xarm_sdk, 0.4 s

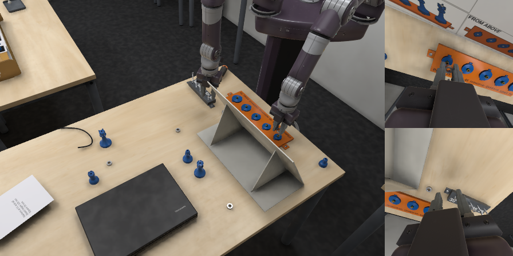R 305 -386 92, 0 1 -100, -23 -97 -1, 36. L 434 -88 58, 0 1 -100, -62 -78 0, 19. Base. Camera 1259 -328 942, -66 -9 -75, -14 99 0
right.set_servo_cartesian([305.2, -386.1, 91.8, -179.7, 0.3, -13.4])
right.set_gripper_position(329)
left.set_servo_cartesian([433.8, -87.6, 58.3, -179.9, 0.4, -38.5])
left.set_gripper_position(173)
base.move(0.0, 0.0, 0.0)

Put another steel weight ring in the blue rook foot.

right.set_servo_cartesian([358.2, -454.0, 83.7, -180.2, 0.1, -10.6])
left.set_servo_cartesian([434.4, -87.4, 58.5, -179.9, 0.5, -38.5])
left.set_gripper_position(3)
base.move(0.3, 0.0, 0.0)
